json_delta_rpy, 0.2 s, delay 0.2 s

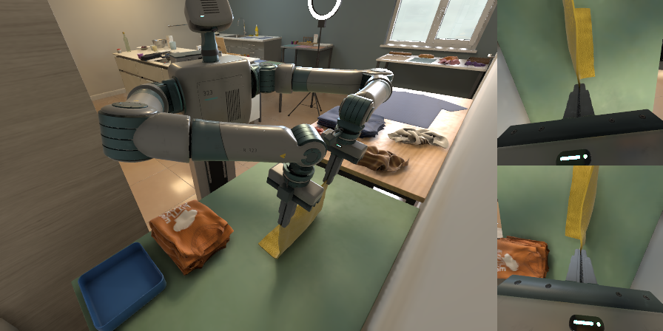R 602 -56 204, -14 -4 -99, 95 27 -14, 3. L 537 184 205, -13 -4 -99, -96 -26 14, 3. Base. Camera 936 -346 699, -72 40 -57, 51 86 -4

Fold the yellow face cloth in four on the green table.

{"right": {"position": {"x": 8.9, "y": 2.5, "z": -9.4}, "grip": 0.00}, "left": {"position": {"x": 9.7, "y": 2.1, "z": -8.9}, "rotation": {"roll": -0.4, "pitch": 0.5, "yaw": 0.0}, "grip": 0.00}}
